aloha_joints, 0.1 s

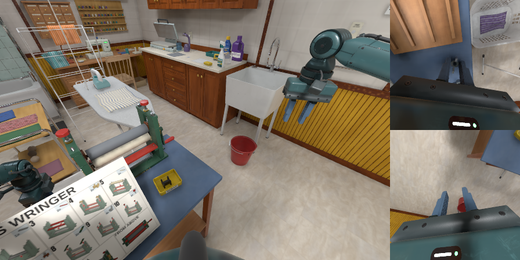R joints 105 51 -94 81 99 -99 46, 518 -320 353, 0 1 -100, 27 96 1, 34. L joints 65 60 -108 45 -70 54 92, 429 591 3, -1 2 -100, 93 36 0, 21. Torso joints 498. Base. Camera 115 -1 624, 79 -1 -62, -1 -100 0
[1.142, 1.040, -1.886, 0.782, -1.222, 0.946, 1.605, 0.19, 1.829, 0.887, -1.639, 1.420, 1.723, -1.725, 0.809, 0.31, 0.498, 0.000, 0.000, 0.000]

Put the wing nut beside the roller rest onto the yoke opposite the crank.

[1.142, 1.040, -1.886, 0.782, -1.222, 0.946, 1.605, 0.09, 1.829, 0.887, -1.639, 1.420, 1.723, -1.725, 0.809, 0.31, 0.498, 0.000, 0.000, 0.000]
